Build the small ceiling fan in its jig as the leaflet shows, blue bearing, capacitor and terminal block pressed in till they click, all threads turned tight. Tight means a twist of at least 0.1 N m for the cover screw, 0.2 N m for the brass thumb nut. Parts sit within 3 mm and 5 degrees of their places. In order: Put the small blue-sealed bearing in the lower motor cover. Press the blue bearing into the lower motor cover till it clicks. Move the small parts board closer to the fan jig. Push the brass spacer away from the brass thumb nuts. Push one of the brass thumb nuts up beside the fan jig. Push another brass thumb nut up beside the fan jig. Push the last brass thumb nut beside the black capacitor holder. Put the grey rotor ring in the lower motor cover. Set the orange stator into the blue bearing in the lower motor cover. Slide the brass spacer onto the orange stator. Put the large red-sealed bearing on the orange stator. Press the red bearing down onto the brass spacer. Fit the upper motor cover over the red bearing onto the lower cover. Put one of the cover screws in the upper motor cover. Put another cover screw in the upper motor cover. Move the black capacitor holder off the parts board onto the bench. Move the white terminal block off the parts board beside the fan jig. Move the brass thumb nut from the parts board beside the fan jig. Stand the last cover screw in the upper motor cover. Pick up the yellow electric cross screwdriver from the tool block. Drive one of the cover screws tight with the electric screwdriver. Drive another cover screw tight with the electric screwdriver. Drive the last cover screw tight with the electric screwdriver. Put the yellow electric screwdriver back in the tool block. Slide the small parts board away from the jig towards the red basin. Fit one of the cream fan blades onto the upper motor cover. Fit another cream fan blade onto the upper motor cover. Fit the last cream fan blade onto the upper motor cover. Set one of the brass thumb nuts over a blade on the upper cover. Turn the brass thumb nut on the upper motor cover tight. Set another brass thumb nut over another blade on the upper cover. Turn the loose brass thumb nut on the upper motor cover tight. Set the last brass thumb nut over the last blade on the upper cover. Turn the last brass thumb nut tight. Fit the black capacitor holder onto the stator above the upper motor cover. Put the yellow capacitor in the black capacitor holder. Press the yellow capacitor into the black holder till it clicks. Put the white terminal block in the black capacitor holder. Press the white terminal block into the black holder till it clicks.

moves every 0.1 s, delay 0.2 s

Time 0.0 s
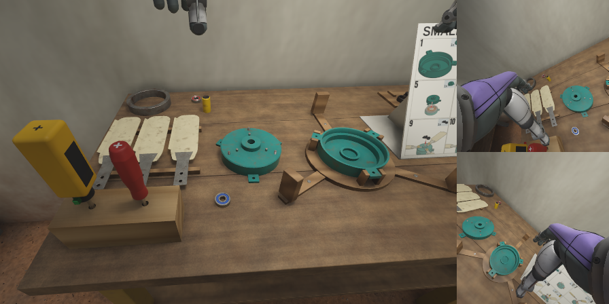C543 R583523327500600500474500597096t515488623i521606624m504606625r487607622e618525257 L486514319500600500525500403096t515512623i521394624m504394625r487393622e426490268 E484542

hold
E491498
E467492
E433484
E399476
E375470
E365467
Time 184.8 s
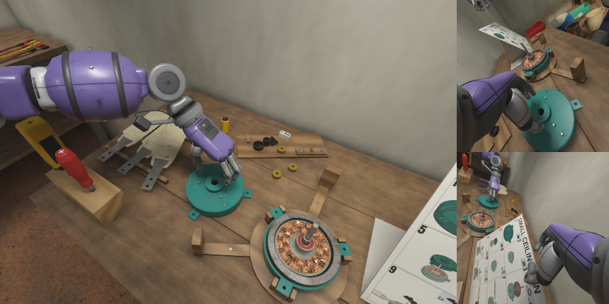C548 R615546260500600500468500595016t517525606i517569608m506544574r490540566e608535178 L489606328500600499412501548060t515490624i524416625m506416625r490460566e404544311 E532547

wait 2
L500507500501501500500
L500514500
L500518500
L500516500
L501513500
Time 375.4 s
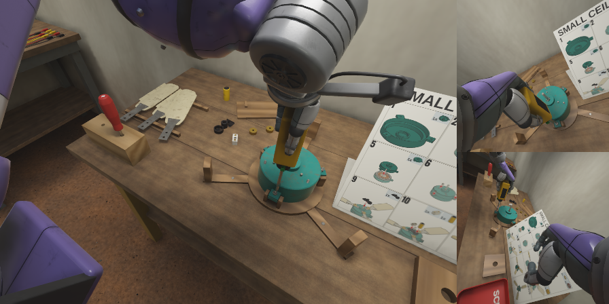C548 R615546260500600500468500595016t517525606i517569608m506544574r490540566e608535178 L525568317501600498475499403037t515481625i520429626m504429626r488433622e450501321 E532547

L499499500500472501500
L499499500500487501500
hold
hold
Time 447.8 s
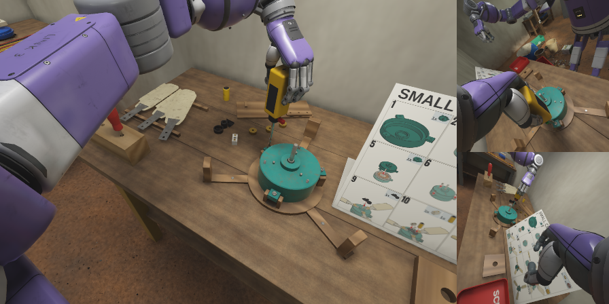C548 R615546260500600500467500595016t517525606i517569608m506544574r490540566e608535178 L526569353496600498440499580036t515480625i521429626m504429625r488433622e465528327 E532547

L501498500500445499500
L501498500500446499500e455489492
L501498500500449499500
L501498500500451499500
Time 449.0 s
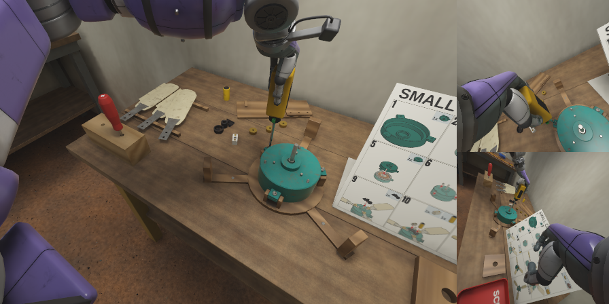C548 R615545260500600500467500595016t517525606i517569608m506544574r490540566e608535178 L526569353504600498470499405036t515480625i521429626m504429625r488433622e439517325 E532547

L500499500500453501500
L499500500500465501500
L499499499500480501500
hold
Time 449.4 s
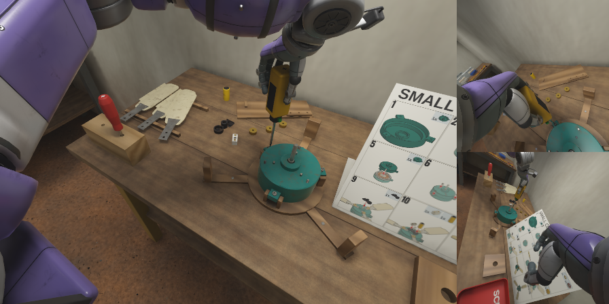C548 R615546260500600500468500595016t517525606i517569608m506544574r490540566e608535178 L526569354505600501539499408036t516480625i521429626m504429625r488433622e457512325 E532547

hold
L500499500
hold
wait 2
L500501500
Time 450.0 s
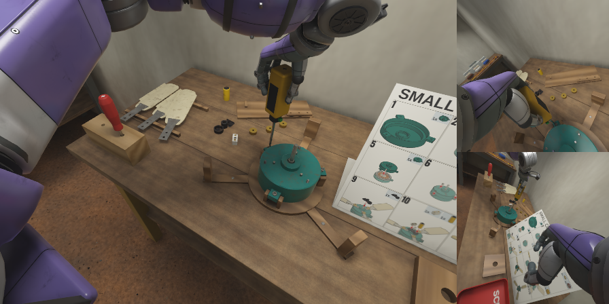C548 R615546260500600500467500595016t517525606i517569608m506544574r490540566e608535178 L526569354504600501549499413036t516480625i521429626m504429625r488433622e462513325 E532547

L500504500
L500506500
L500506500499502500500
L500504500499513500500e489500501
L500503500500527500500e476497501
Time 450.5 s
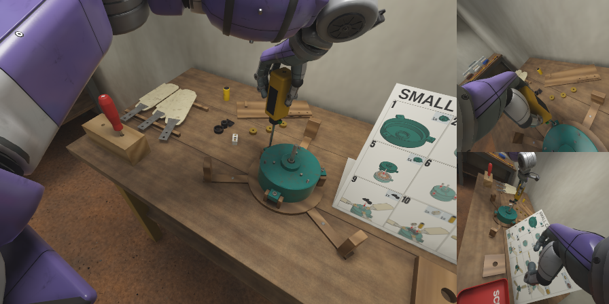C548 R615546260500600500467500595016t517525606i517569608m506544574r490540566e608535178 L526571354504600501549499413036t516480625i521429626m504429625r488433622e462514325 E532547

L500503500500541500500t501472492i499517495
L500503499500550500500
L500503499500556500500e450508498
L500503499500556500500t501470491i500518495
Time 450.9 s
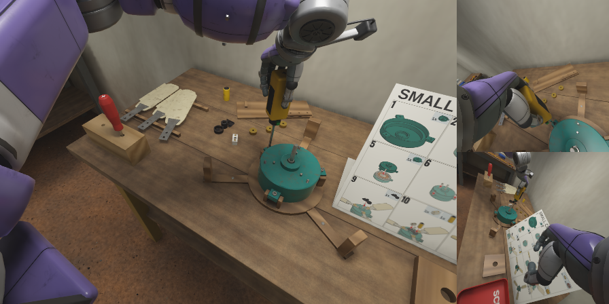C548 R615546260500600500467500595016t517525606i517569608m506544574r490540566e608535178 L527571354504600499508499400036t516480625i521429626m504429625r488434622e454514326 E532547

L500503499499554500500t501469491
L499503499499553500500
L499503499500549499500e484512498
L499503499500546499500t501470491
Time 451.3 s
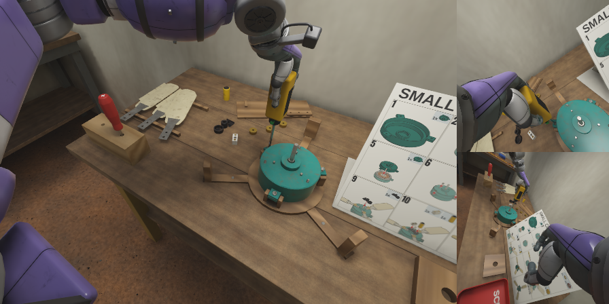C548 R615545260500600500467500595016t517525606i517569608m506544574r490540566e608535178 L527571354502600497435499424036t516480625i521429626m504429625r488434622e436517325 E532547

L500502500500545499500
L500503500500547500500
L500503500500548500500
L499503499499552500500t501471492i499517495
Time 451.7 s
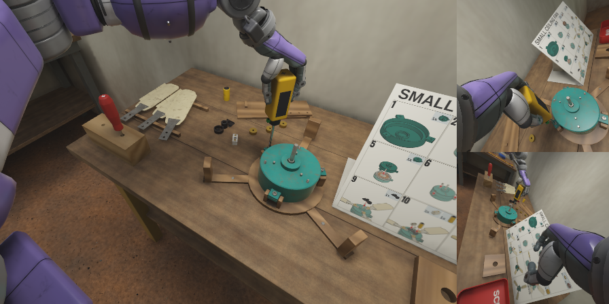C548 R615546260500600500468500595016t517525606i517569608m506544574r490540566e608535178 L526571353500600496402500480036t516480625i521429626m504429625r488434622e433523325 E532547

L499502499499554500500
L500502499499556500500
L500502499500554500500e564500500
L500502499500547500500
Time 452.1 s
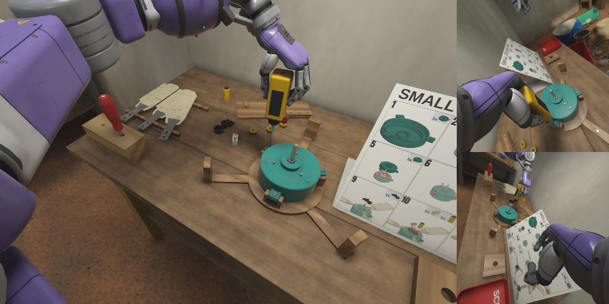C548 R615546260500600500468500595016t517525606i517569608m506544574r490540566e608535178 L526571353498600497414500552036t516480625i521429625m504429625r488434622e446529328 E532547

L499502499500538500500
L500502499500522501500
L500502499500508501500
hold
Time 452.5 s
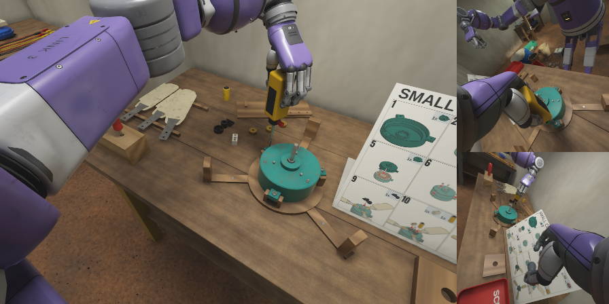C548 R615545260500600500468500595016t517525606i517569608m506544574r490540566e608535178 L525571353498600499460500591036t516480625i521429625m504429625r488434622e469529326 E532547

hold
L500497500
L500493500500498500500
L500492500500487500500
L500494500500473500500e462498507
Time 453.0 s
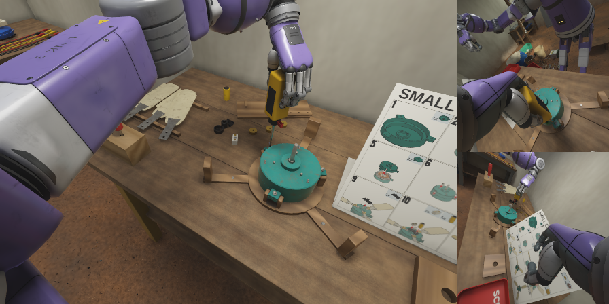C548 R615545260500600500467500595016t517525606i517569608m506544574r490540566e608535178 L525571353497600499462500593036t516480625i521429625m504429625r488434622e473528325 E532547

L500497500499460500500e446499506
L500497500499449500500
L500498500499445500500
L501497500500444499500e444492494
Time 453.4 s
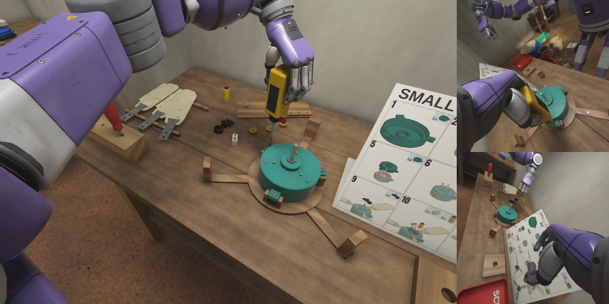C548 R615545260500600500467500595016t517525606i517569608m506544574r490540566e608535178 L526569353497600498434499575036t516480625i521429625m504429625r488434622e460528328 E532547

L501498499500447499500
L501498499500449499500
L501499500500452499500
L501498501500453499500e491483495
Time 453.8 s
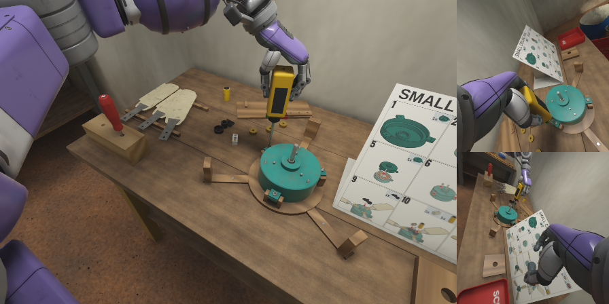C548 R615546260500600500467500595016t517525606i517569608m506544574r490540566e608535178 L526569353498600496400499507036t516480625i521429625m504429625r488434622e438525327 E532547

L501498501500453499500
L501499500500451500500e508492501
L501498500500449500500
L501499501500446500500
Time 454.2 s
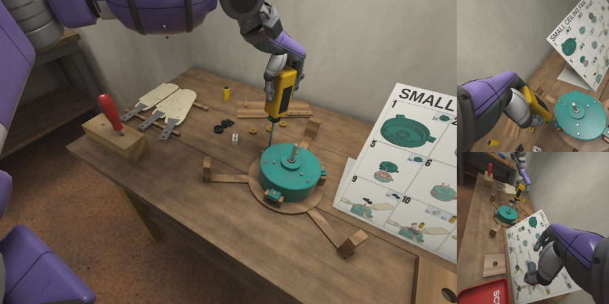C548 R615545260500600500467500595016t517525606i517569608m506544574r490540566e608535178 L526569353502600496418499443036t516480625i521429625m504429625r488434622e432519325 E532547

L500499502500445500500e539488504
L500499502500445500500
L499498501500446501500e550489500
L499499500500453501500
